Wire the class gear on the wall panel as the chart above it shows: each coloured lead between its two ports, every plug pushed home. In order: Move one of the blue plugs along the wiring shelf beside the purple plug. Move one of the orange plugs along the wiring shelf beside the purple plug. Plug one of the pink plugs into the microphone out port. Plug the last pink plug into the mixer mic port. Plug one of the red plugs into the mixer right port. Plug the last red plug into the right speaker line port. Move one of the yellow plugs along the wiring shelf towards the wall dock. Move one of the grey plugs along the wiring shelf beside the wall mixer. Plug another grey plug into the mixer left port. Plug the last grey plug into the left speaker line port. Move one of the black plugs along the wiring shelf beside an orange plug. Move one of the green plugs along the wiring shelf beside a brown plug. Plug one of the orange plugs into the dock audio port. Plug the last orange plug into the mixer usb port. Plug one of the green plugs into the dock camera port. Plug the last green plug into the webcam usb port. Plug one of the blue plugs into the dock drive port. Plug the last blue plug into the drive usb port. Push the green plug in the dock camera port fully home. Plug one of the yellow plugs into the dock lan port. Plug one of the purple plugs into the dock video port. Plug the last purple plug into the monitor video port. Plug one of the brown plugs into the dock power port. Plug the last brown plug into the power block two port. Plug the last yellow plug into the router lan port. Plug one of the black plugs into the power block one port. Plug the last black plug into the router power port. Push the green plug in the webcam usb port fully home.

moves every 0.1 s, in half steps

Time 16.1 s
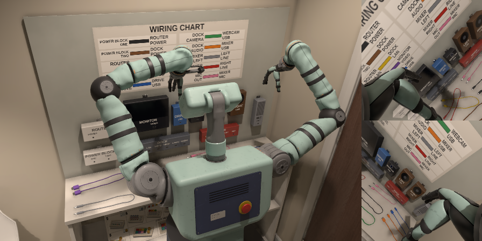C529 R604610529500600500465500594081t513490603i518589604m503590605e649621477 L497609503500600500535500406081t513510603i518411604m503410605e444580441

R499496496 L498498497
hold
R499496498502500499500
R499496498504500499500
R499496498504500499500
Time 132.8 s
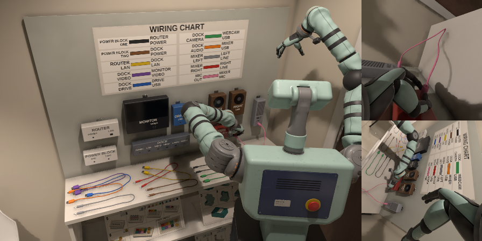C529 R626580551532585542408518534081t513490603i518589604m503590605e667587486 L582707580488590541404500472004t516474591i515452591m506462553e514635516

hold
hold
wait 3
Lt499486492i502511493
L498498501503502501500t500479487i504517488m500500501
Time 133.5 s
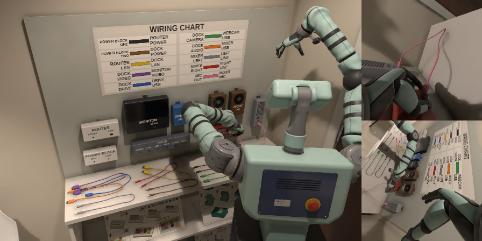C529 R626580551532585542408518534081t513490603i518589604m503590605e667587486 L582707580488590541404500472004t515474591i515452591m506462553e513635515

L498498504506504501500t501477485i504519486
L496496505i502519486
L494498509m500500499
L491498511
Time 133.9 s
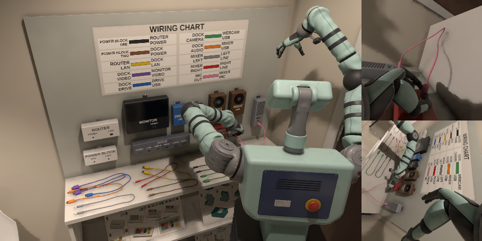C529 R626580550532585542408518534081t513490603i518589604m503590605e667587486 L582707581488589544404500473004t517473591i516452591m506462553e513636515

L491500511
L490500514
L492500513
L492498510
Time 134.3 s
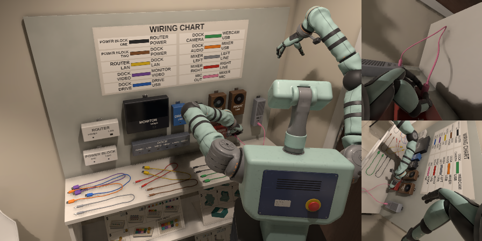C529 R626580551532585542408518534081t513490603i518589604m503590605e667587486 L581707582488589544404500473004t518473591i516452591m506462552e514636516

L491498508
hold
hold
Lt498477484
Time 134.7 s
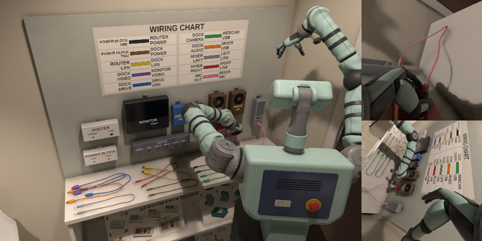C529 R626580550532585542408518534081t513490603i518589604m503590605e667587486 L581707583488589544404500474003t518473591i516452591m506462552e514636516

hold
L495498503t499483490i503515491
L499498498t499495498i501505498
L502498492t500501500i500499500
L502498492t500502500
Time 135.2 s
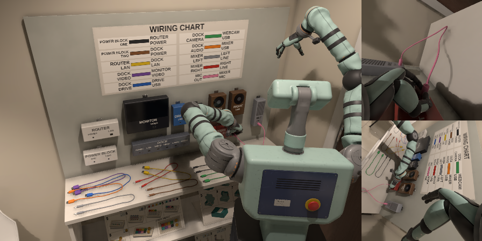C529 R626580551532585542408519534081t513490603i518589604m503590605e667587486 L581707583488589544404500473004t517474591i516451592m506462552e513636516

L502494492t501503500i500498500
L504484488t501503500i500497500
L505472482t499504500i499494500m500501502
L507460475t498502500i499495500m500500505
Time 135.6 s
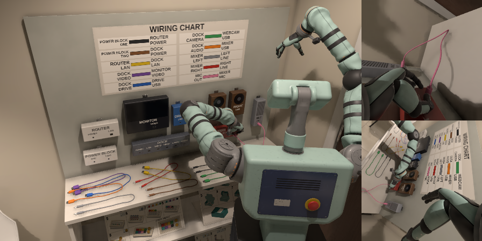C529 R626580551532585542408518534081t513490603i518589604m503590605e667586486 L582703581488589544404500473010t517477591i515447592m506463553e512634515

L511448466t497500499m500500506
L515434455m500500505
L521422446500496500500m500500505
L521412446503486501500m500501504e500438483
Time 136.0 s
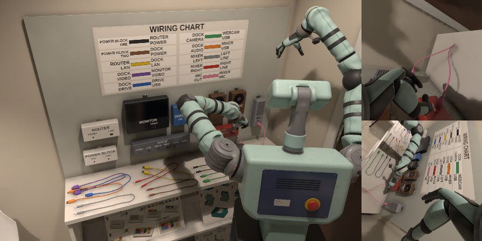C529 R626580551532585542408519534081t513490603i518589604m503590605e667586486 L585688571487589544404501471011t515477590i515445592m506463560e509625512

L520406452504476502500
L522404454502472503500
L521406456502470503500
L520404459504468502500
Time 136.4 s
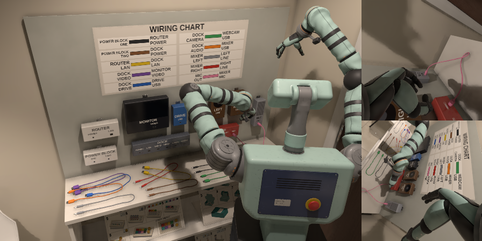C529 R626580551532585542408518534081t513490603i518589604m503590605e668586486 L589668562476587543413501451010t515477590i515445592m506464562e512610507

L517412461504472502500
L510446476501484502500
L503482491
hold
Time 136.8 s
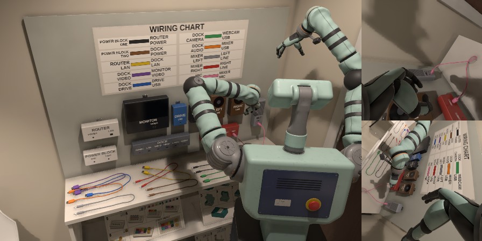C529 R626580551532585542408518534081t513490603i518589604m503590605e668586486 L591659557472587541418501442010t515477590i515445592m506464562e516602504

hold
hold
hold
B500499504
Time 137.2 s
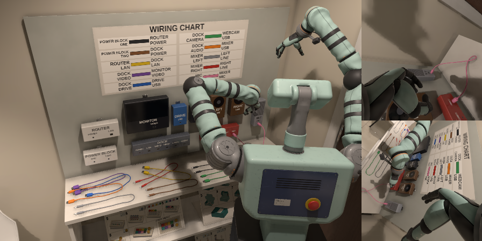C529 R626580551532585542408518534081t513490603i518589604m503590605e668586486 L590659558471587541418500442010t515477590i515445592m506464562e516602504

B501498516
L501496497 B502496532
B502493546
B503491557
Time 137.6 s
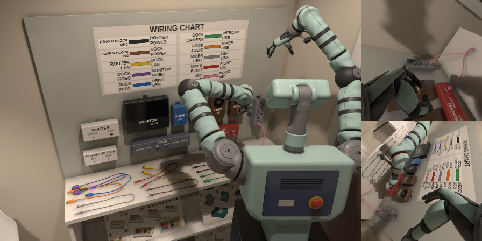C529 R613580554528585545405519523081t513490603i518589604m503590605e663586493 L577659557467587538425500434010t515477590i515445592m506464562e510602497

B504491565
B504490569
B503490568
B503491564
